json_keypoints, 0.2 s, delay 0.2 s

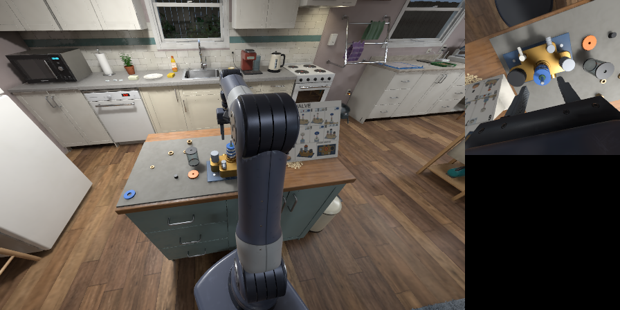R 488 -175 1113, 0 1 -100, 39 92 1, 60. Base. Camera 12 109 1499, 63 -39 -67, -52 -85 0
{"arm": {"points": [487.1, -175.9, 1233.1, 472.1, -212.0, 1112.8, 503.1, -138.3, 1113.4]}, "base": [0.0, 0.0, 0.000]}

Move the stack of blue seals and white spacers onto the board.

{"arm": {"points": [487.7, -176.2, 1194.4, 472.6, -212.5, 1074.2, 503.5, -138.8, 1074.7]}}
